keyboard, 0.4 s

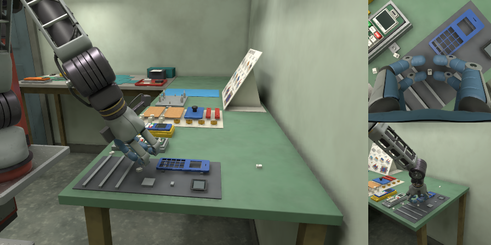R -99 285 600, 34 88 33, 70 0 -71, 13, tips 18 -14 130, 18 14 130, -18 14 130, -18 -14 130. Base. Camera 1141, 0 31 95, 100 0 0

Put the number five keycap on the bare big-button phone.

> f14 z2
